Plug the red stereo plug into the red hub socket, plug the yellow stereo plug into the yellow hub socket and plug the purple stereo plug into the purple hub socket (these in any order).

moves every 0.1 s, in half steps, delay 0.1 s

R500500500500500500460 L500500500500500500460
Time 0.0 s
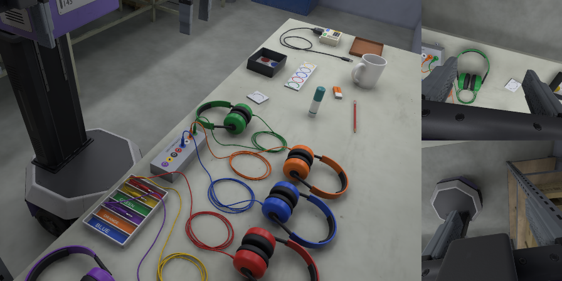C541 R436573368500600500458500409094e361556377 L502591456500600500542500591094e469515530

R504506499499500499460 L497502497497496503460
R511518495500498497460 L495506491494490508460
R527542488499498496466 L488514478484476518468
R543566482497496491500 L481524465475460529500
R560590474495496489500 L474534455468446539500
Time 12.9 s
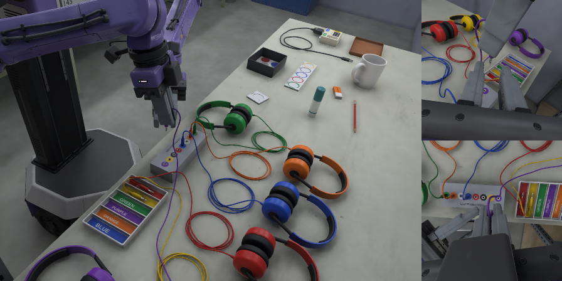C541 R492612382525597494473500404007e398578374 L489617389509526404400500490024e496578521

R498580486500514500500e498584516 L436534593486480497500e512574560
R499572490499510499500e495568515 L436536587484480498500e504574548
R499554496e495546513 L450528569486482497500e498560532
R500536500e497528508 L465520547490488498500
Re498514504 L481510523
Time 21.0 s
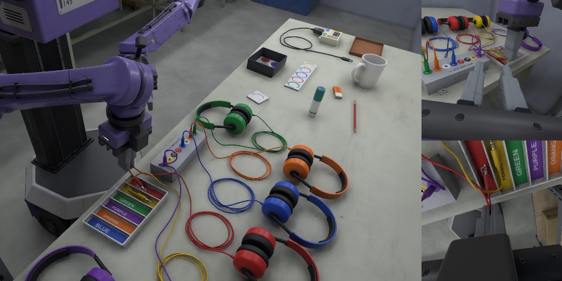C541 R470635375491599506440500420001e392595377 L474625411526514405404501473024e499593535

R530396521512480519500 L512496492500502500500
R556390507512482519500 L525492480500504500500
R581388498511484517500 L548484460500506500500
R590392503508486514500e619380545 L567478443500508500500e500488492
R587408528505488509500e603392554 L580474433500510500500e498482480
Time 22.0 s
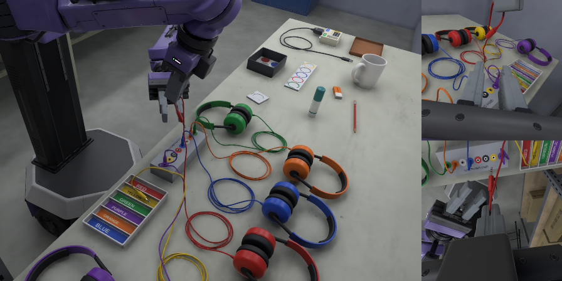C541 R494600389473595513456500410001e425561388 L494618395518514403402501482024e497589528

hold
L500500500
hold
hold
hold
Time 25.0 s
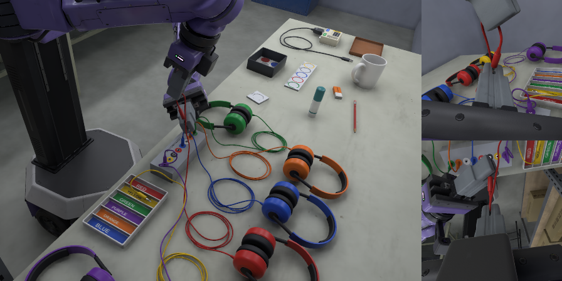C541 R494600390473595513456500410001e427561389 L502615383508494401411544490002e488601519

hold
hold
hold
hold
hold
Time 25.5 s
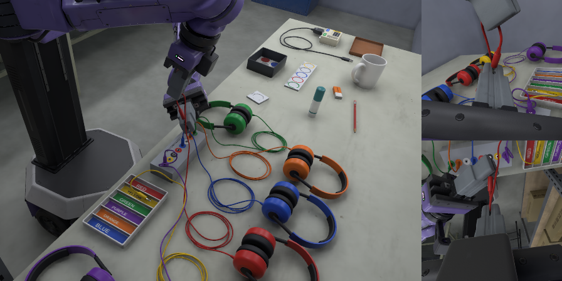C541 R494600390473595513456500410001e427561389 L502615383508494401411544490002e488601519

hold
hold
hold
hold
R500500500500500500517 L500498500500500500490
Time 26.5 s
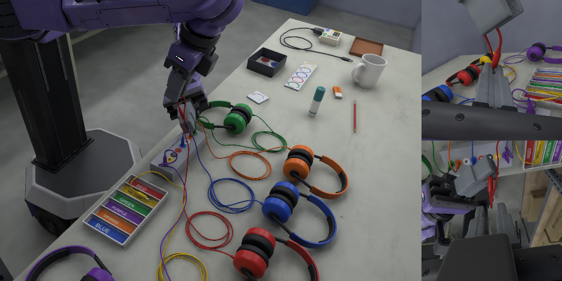C541 R494600390473595513456500410018e427561389 L502615383508494400411544490002e488601519

R503504500495496486500 L497504506511498512500
R504506499492494480500 L490502507514500517500e502514514
R506504497491494476500 L484500507516502520500
R506508497488490470500 L486502508522502526500
R509512497486488461500 L490510512532500534500
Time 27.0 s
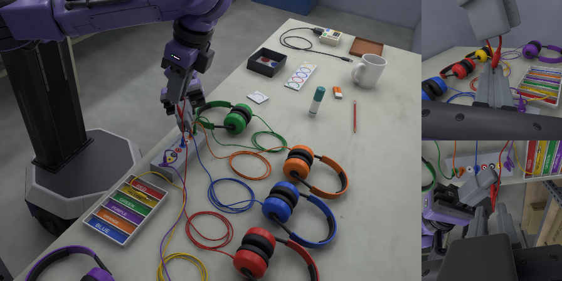C541 R495601390484598508459501409018e423565385 L500615384508502400407535493002e489602521

R510514496483488456500 L492514515537500539500
R510514496483488456500 L491512517540500539500
R510524496483488456500 L490510515538498538500
R509534497486488461500 L488508514534498534500
R506534497489492474500 L493506510523498525500
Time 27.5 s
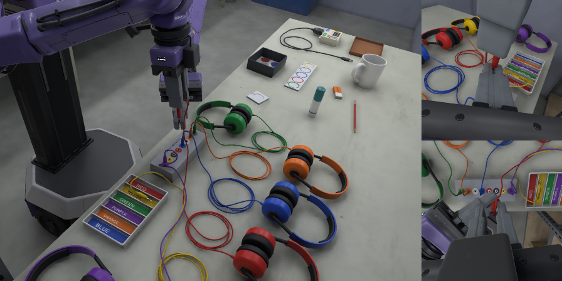C541 R497605389517598495468501405018e411576379 L497617387503530405400508499002e495574519

R503524500
R501514501
R501510501500500500482
hold
hold
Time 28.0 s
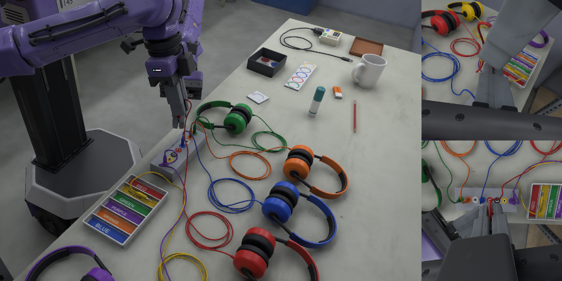C541 R498609389525597492471500404007e406582377 L497618388501538407400500499002e493565516

hold
hold
hold
L500498500500500500514
hold
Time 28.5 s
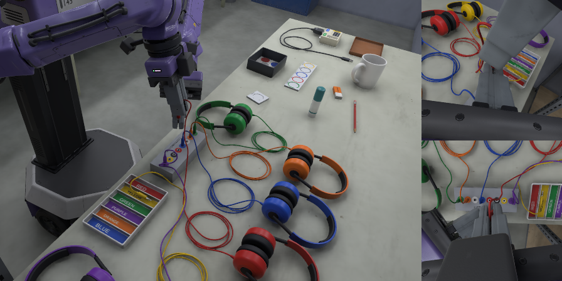C541 R498609389525597492471500404007e406582377 L497618388501538407400500499002e493565516

hold
hold
L498496507
L498492518
R500506503 L495490541497498500508
R500518506500502500500e505526506 L487492568493494498500
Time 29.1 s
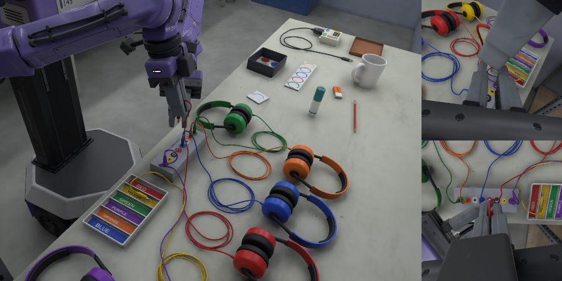C541 R498610389525597492471500404007e406582377 L496617389501538407400500499016e493564517

R502538511500506500500e505550511 L473504591487488498500e533478570
R505562514500510500500e508576520 L457518606480480497500e532494569
R504576513500510500500e505582526 L443532611475474496500e528518559
R503580509e499576525 L437538614472472496500e525540547
R503566506499504499500e495558521 L443536600475474496500
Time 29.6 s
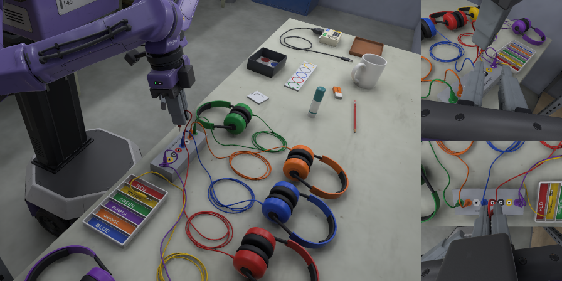C541 R499619391524597492467500406007e407593380 L490619408512528405401501488024e500561531

R500548503e494538514 L457528576479480498500
R500528503 L473518547486486500500
L485508522
hold
L499502501
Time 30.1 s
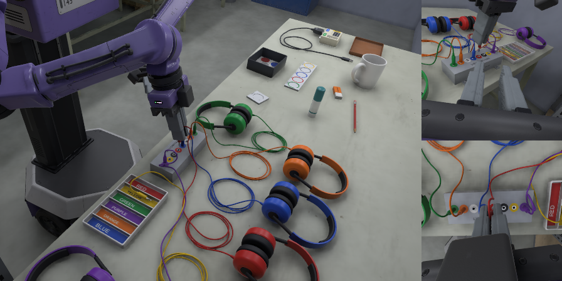C541 R499629392525596491465500406007e406601383 L481625424526514404404500474024e502569535

hold
hold
hold
R497506500501500501500
R497512500504500502500
R497516500
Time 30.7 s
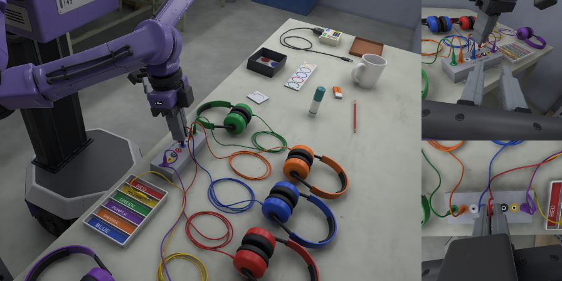C541 R498630392524597492465501406007e406601383 L481625424526514404404500473024e502569535

R500514500
R500512500
R500514500
R499516501
R500520500e498518507
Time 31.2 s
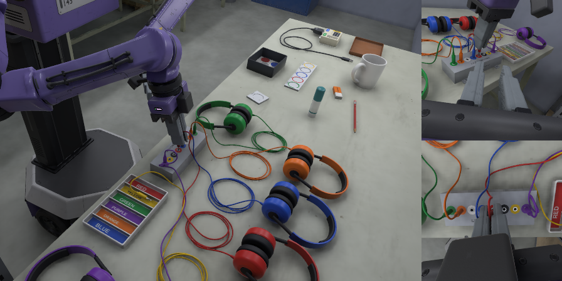C541 R498633392524597493465502406007e405603383 L481625424526514404404500473024e502569535

R500524500e497520508
R500530500e498520510
R500526500e498514507
R500528500
R500526500
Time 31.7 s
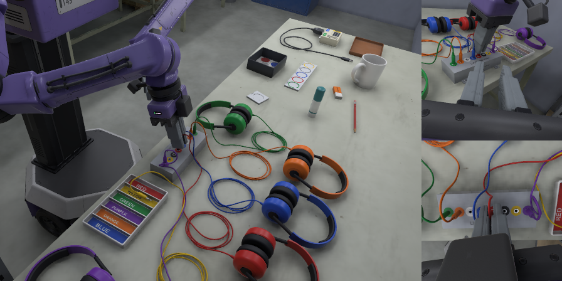C541 R498636392525596492465501406007e405605385 L481625424526514404404500473024e502569535

R500520500
R500514500
R500504500
R500500500
R500496500
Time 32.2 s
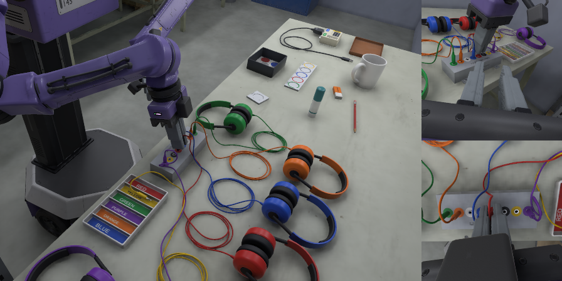C541 R498636392525597492465501406007e405606385 L481625424526514404404500473024e502569535

R500500500
R500504500
hold
hold
hold
R500504500500500500510
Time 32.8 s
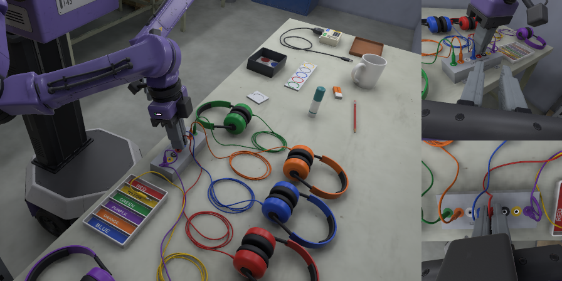C541 R498636392524597492465501406007e405606385 L481625424526514404404500473024e502569535

R500504500500500500503
R500502503
R496494504
R488482508
R474462513
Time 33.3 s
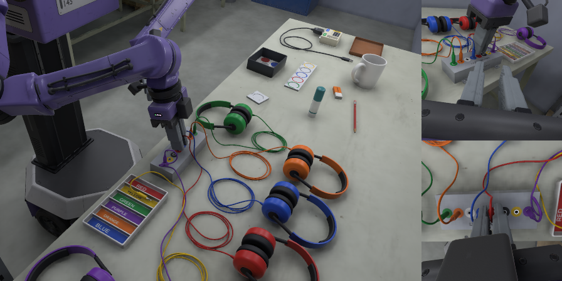C541 R498636392524597492465501406009e405606385 L481625424526514404404500473024e502569535

R461444517500500500511
R449440504
R441450481500498500500
R438478437
R438506399499496501500
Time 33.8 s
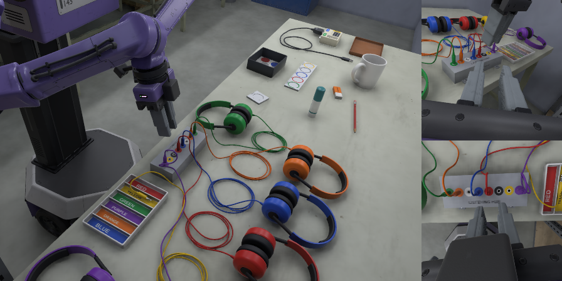C541 R490626393525597492465501406020e399601381 L481625424526514404404500474024e502569536

R440526375499496501500
R444530374499496501500e423468482
R456524398e441462484
R470516427e458464487
R483508461e476476492
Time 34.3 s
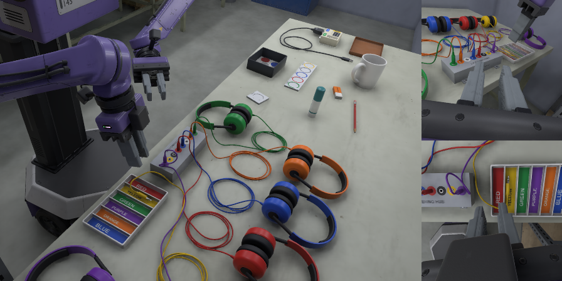C541 R477629369524597492468501405020e382596376 L481625424526514404404500474024e502569535

Re489490497
hold
hold
hold
R501506504498484504500
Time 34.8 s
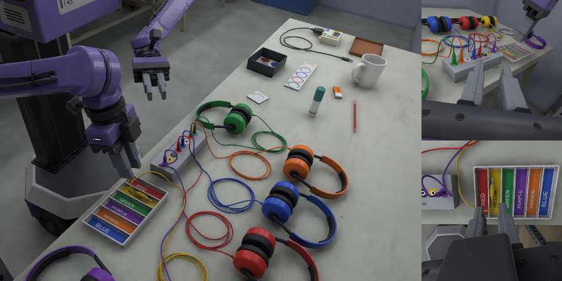C541 R475630364524597492468500405020e380593375 L481625424526514404404500473024e502569536

R503510509498468507500e509482495
R504518519498440516500e522466491
R500500500500500500500
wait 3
L500500500
hold
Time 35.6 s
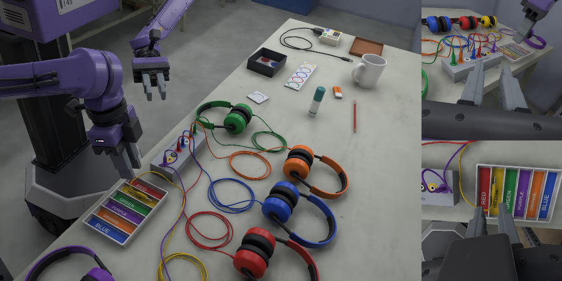C541 R475631364523597493475499403020e380593375 L481625424526514405404500473024e502569535

R500500503500498503500
R503500506501496507500
R504502513502490514500e527488497
R507504519506484521500e541484497
R504506521506476524500
R505508520505470523500
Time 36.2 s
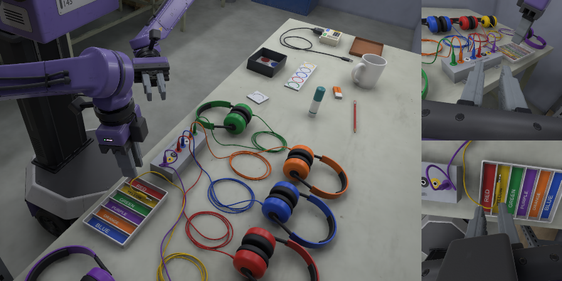C541 R476632367514599497482499402020e384591375 L481625424526514405404500473024e502569535

R502512517502464517500
R502514511500460508500
R503516509498458504500
R501516507499458501500
R501514507500456503500
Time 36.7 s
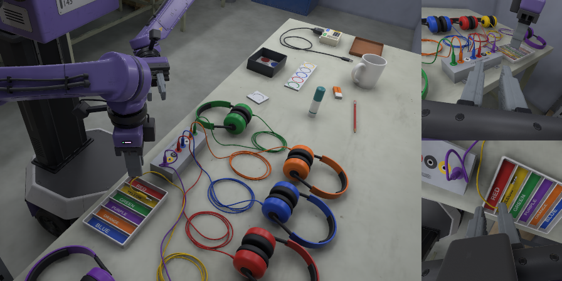C541 R477635370505600500511499401020e391590375 L481625424526514404404500473024e502569535

R501514507501456501500
R501516507500456500500
R501518507500458500500
R500520506500464500500
R501524504499472501500
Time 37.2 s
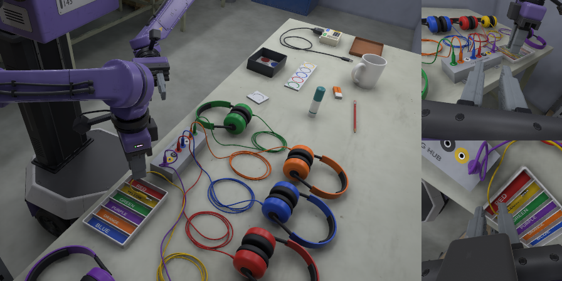C541 R477639371504600502543500410020e391589375 L481625424526514404404500473024e502569535

R501524501500482500500
R501520501
R500512500
R500506503
hold
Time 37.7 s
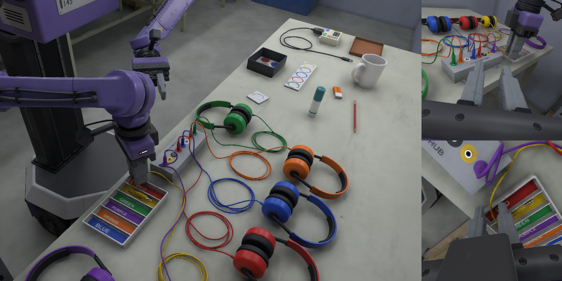C541 R477643372503600502552500415020e392591375 L481625424526514405404500473024e502569535

hold
R500500500
R500500500500500500480
hold
R500500500
hold
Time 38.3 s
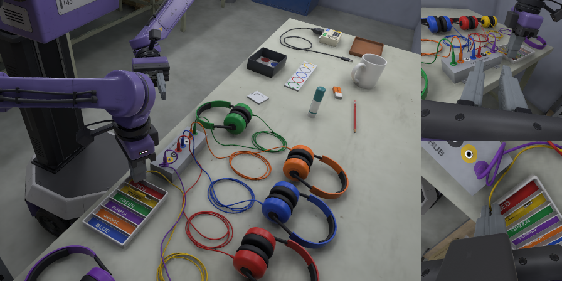C541 R477643372503600502552500415002e391591375 L481625424526514404404500473024e502569535

hold
hold
R500490500
R500478500
R503450500
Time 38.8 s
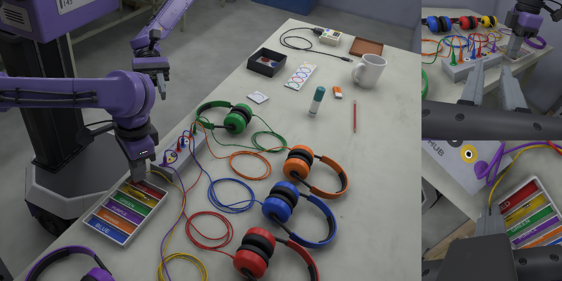C541 R477643372503600502552500415002e392591375 L481625424526514404404500473024e502569535

R504426502499502501500 L501498499
R513400502498506504500 L505496487
R520388503497514508500e545462501 L509494472500502500500
R532386505495530518500e580446510 L519490447500504500500
R544394508493548531500e605436524 L528484424500506500500
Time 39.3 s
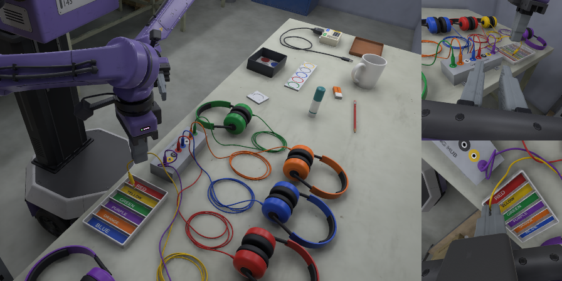C541 R479626372502600501549500413002e395584375 L482624422526514404404500474024e502569534

R553402513490564539500e629412541 L535480406500508500500e488500473
R557410520490570542500e635396562 L537480399500508500500e477506450
R557420540489560535500e618394573 L537480399500508500500e475510447
R552434555491544525500e595414575 L531480405500506500500
R541452561493524513500e563440559 L526482423500506500500
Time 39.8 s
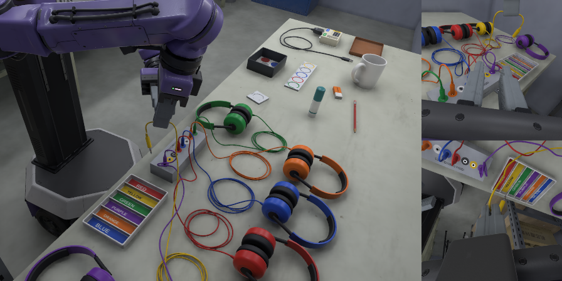C541 R491604377473596501504502400002e425562388 L490620400520514403402500479024e497571522

R528472553e536464538 L519486447
R515490533 L511494473
R507498516
R501500504 L500500497
hold
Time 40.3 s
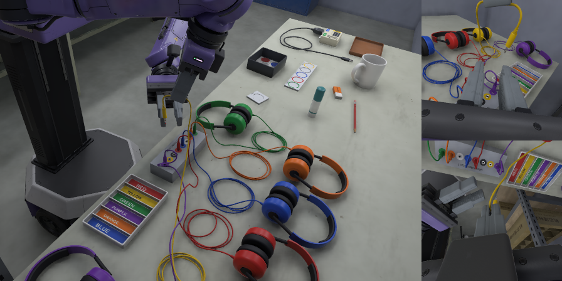C541 R496599386469595500497499400002e430557393 L493618391518514403402500482024e494573518

hold
hold
L495492491493502496494
L488486481486502491500
L484480466478504485500
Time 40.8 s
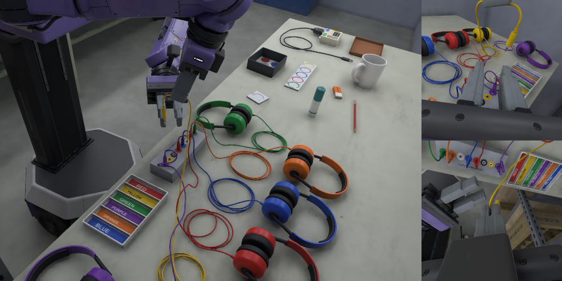C541 R496599386469595500497499400002e430557393 L493618390518513402402500482018e494574518

L486480456476502484500
L490484457482502487500
L497490470
L499496484
L500498494
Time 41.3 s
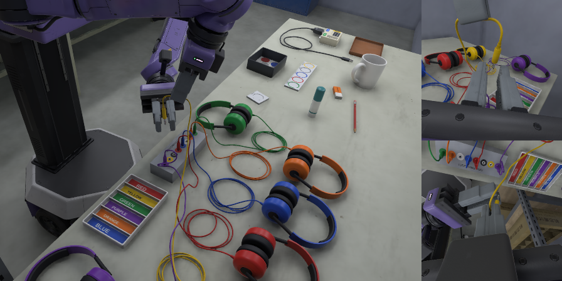C541 R496599386469595500497499400002e430557393 L490615382517498401402508483018e490582513

L500500497
hold
hold
L500498500500500500493
hold
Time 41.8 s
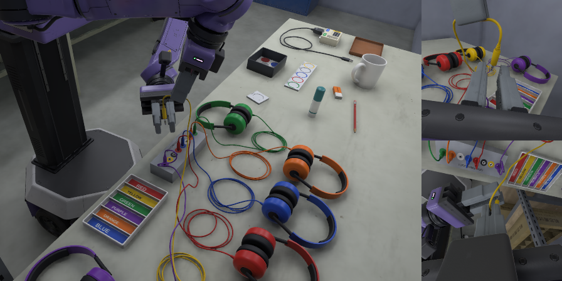C541 R496599386469595500497499400002e430557393 L491615381517498401402508483018e489582512

L500498500500500500496
hold
L500500500500500500497
hold
hold
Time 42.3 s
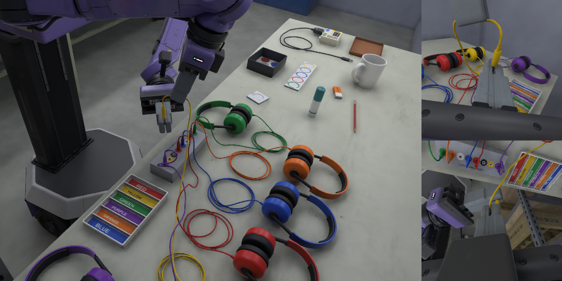C541 R496599386469595500497499400002e430557393 L491614381517498401402508483002e489582512

hold
R500500500500500500516
hold
hold
hold
R497502500499504493500 L498500504508500503500
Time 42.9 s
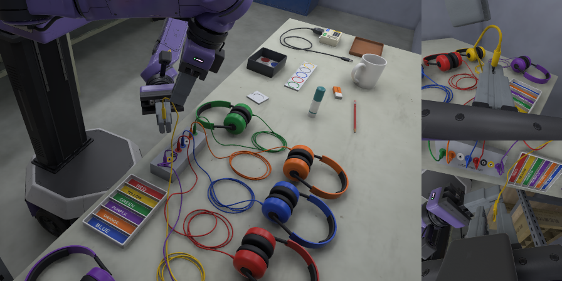C541 R496599386469595501497499400018e430557393 L491614381517498401402507483002e489582512

R493504501498508480500 L495502510524500511500
R484512501496516457500 L492504515536500515500
R476516501492522436500 L491504517543500517500
R472518496490528425500 L492504515539500515500
R473522495491526432500 L495502510525500509500
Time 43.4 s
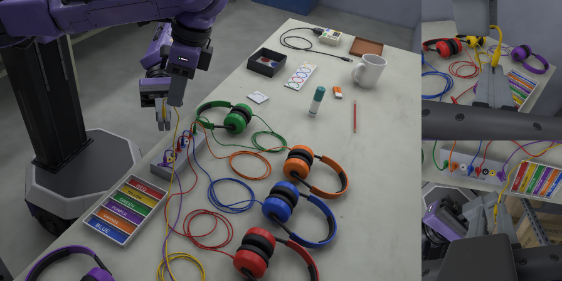C541 R494601386490599499489498401018e418566382 L490615383516516403401503484002e490571512

R482528498495520447500 L498502507513500505500
R491530503498512472500
R497524503
R501516501
R500508500500500500482
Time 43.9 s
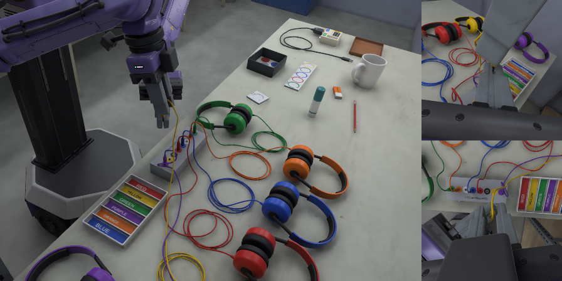C541 R490606385525597494475500403018e398581375 L489615385515528405401500484002e489563512

hold
hold
hold
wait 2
L500498500500500500514
hold
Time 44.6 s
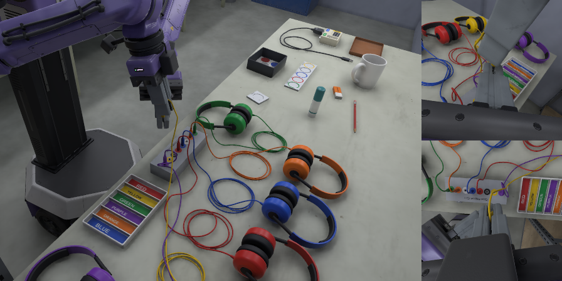C541 R490607385525597494475500403007e398581375 L489616385515528405401500484004e489563511

hold
hold
L500500503
L498496513
R500504500 L493494528500500500508
R504516499500504500500 L486496552497498500500
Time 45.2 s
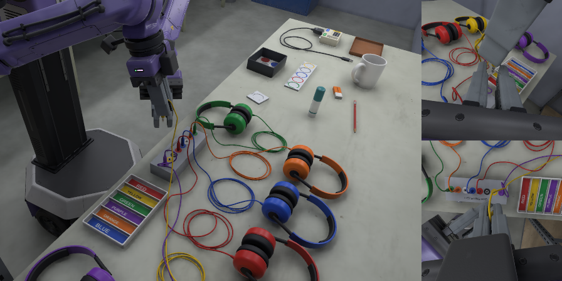C541 R490608385525597494475500403007e398581375 L489615386515528405401500484017e489562512

R510536496500508500500 L478504573494496500500
R517562492500512500500e510540510 L468518591490492498500e530492549
R520580492500514500500e514568517 L460534598486490497500
R517588492500512500500e513580523 L454544600485488495500
R511578495499510499500e506570521 L456546591486488497500
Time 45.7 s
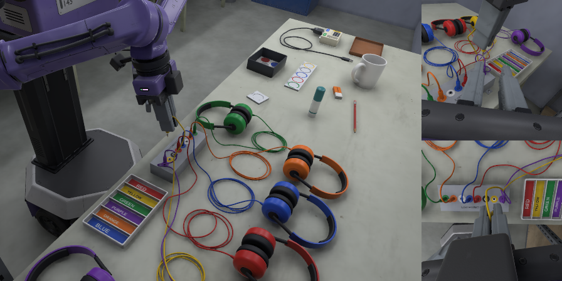C541 R493619384524597492468501405007e400587376 L483618403520522404402501479024e495560521

R506558497e498548516 L465536571487490498500
R500538500e495530510 L476524547
L488514525494496500500
hold
hold
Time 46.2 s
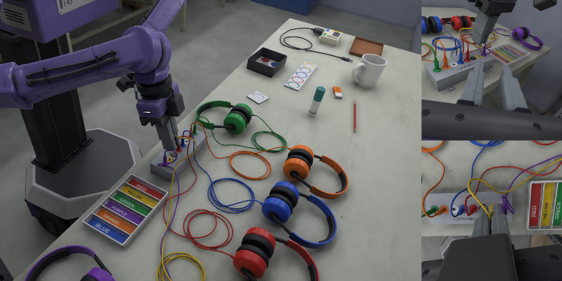C541 R494629383525596491465500406007e400598379 L477624416526514405403500474024e497565525

hold
R500506500
R500514500501500501500
R500518500
R500516500
R500512500
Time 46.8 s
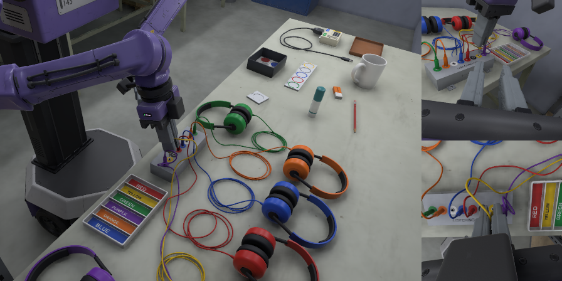C541 R494631383524597491465500406007e400599380 L477625416526514405404500474024e497565524

R500514500
R500516500e500514506
R500520500e498518507
R501524501e500520508
R501528501e498518507
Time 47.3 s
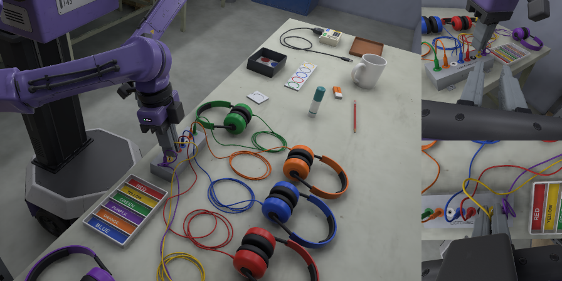C541 R494634383524597491465500406007e400601380 L477625416526514405404500474024e497565524

R500528500
R500528500
R500526500
hold
R500514500
R500504500
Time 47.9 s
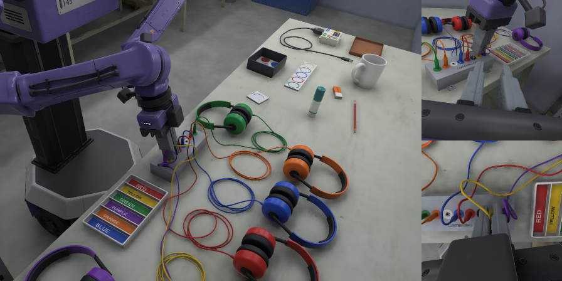C541 R494636383525596491465500406007e399603381 L476624416526514405404500474024e497565524

R500500500
R500496500
R500500500
R499504501
hold
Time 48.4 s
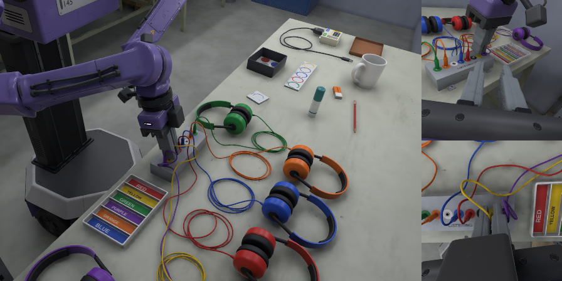C541 R494636383524597491465500406007e400602381 L477625416526514405404500474024e497565524

hold
hold
R500504500500500500510
R500504500500500500503
R497500503
R493494504
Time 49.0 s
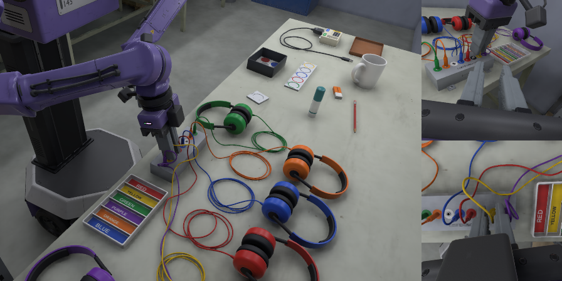C541 R494636384525597491465500406010e399602381 L477625416526514405404500474024e497565524

R486480508
R475462515
R464438520500500500540
R455418526501500501540
R455402523501500501531
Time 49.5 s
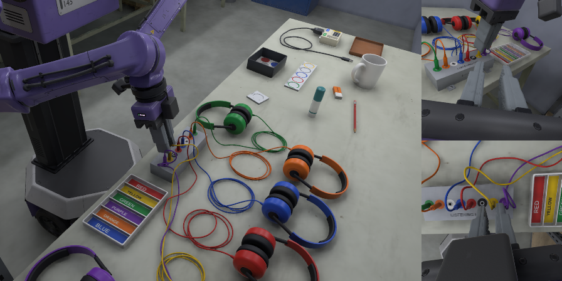C541 R490630387525597492466501406043e396599379 L477625416526514405404500474024e497565525

R456382517
R467396515
R481420509
R493450504
R497476503 L500500500
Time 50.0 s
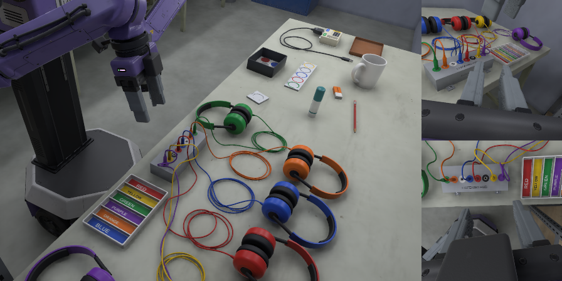C541 R482610390524597492465501406060e394590376 L476624416526514404404500474024e497565524

hold
hold
L500500500
hold
hold
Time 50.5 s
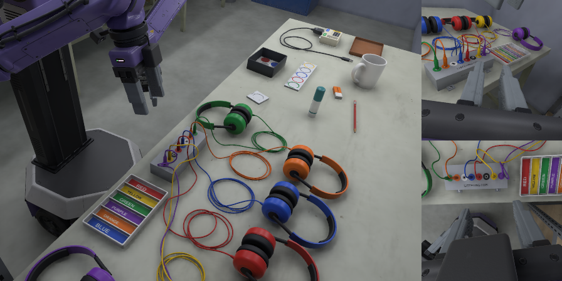C541 R482607390524597492465501406060e395588375 L477625416526514405404500474024e497565524

hold
hold
hold
hold
hold
